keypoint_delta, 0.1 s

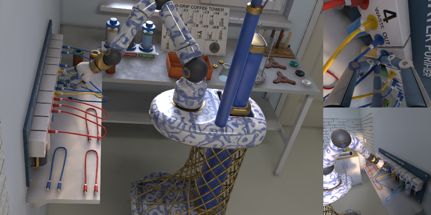R -263 1064 1537, -76 65 3, -41 -51 75, 8, tips 0 -8 146, 16 10 145, -8 5 147. Base. Camera 1253, 9 59 80, 99 -14 0

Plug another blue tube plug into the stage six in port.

R487503499500500505504505498t500519489i478487487m523485482 B500500500
